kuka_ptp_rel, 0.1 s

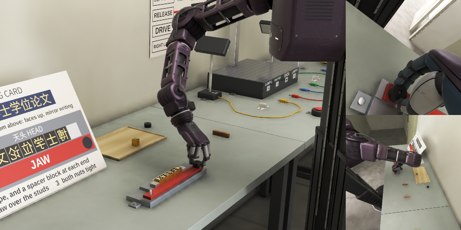R joints 64 38 -119 99 -75 40 91, 289 -82 839, 0 0 -100, -66 75 0, 14, tips 4 25 103, 20 50 104, 6 53 105, -8 35 47, -18 35 43. Torso joints 802. Base. Camera 489 1350 1448, -8 -95 -31, -100 8 3

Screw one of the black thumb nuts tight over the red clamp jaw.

PTP_REL {A1 -0.09, A2 0.95, A3 -0.61, A4 1.05, A5 -1.89, A6 -3.41, A7 4.69}
GRIP(0.0)
SET_thumb({thumb_x 0.3, thumb_y -1.0, thumb_z 0.9})
SET_middle({middle_x -0.4, middle_y 1.2, middle_z 0.0})
